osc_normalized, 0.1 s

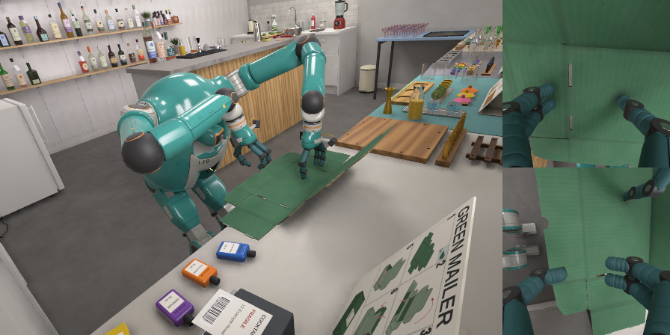R 408 -47 876, 21 18 -96, 98 -2 21, 45, tips 0 -32 130, 12 30 131, -12 30 131. L 513 117 820, -5 3 -100, 1 -100 -3, 83, tips 0 50 145, 12 -50 146, -12 -50 147. Base. Camera 979 -674 1326, -61 64 -47, 76 64 -11

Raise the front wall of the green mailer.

[-0.076, 0.107, -0.085, -0.087, -0.060, -0.011, 0.29, 0.000, 0.000, 0.000, 0.000, 0.000, 0.000, 0.000, 0.000, 0.000, 0.000, 0.000, 0.000, 0.000, 0.000, 0.000, -0.36, 0.000, 0.000, 0.000, 0.000, 0.000, 0.000, 0.000, 0.000, 0.000, 0.000, 0.000, 0.000]
